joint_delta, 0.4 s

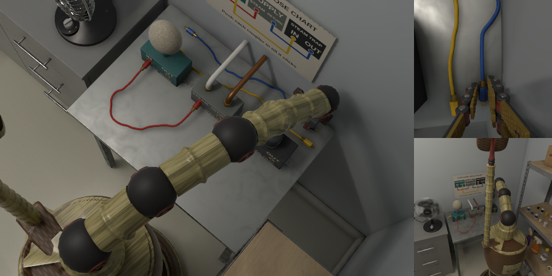R joints 9 60 19 51 2 45 73, 820 -120 843, 10 1 -100, 99 11 10, 17. Torso joints 311. Camera 88 -275 2681, 23 18 -96, 73 -69 5

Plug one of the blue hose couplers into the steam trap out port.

R502436510546500508498483
